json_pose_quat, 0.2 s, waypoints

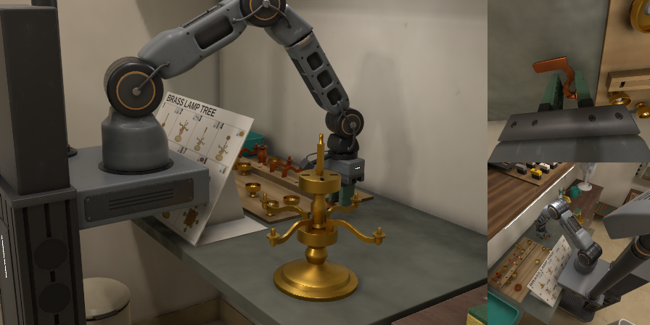R 520 -140 53, 0 0 -100, -6 100 0, 23. Base. Camera -419 -1150 533, 53 80 -28, 84 -55 1
{"arm": {"position": [0.520, -0.140, 0.053], "rotation": [0.002, -0.028, 1.000, -0.002], "gripper": 0.023}, "base": [0.000, 0.000, 0.000]}

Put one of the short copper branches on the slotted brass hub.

{"arm": {"position": [0.520, -0.141, 0.057], "rotation": [0.001, -0.028, 1.000, -0.002], "gripper": 0.000}}
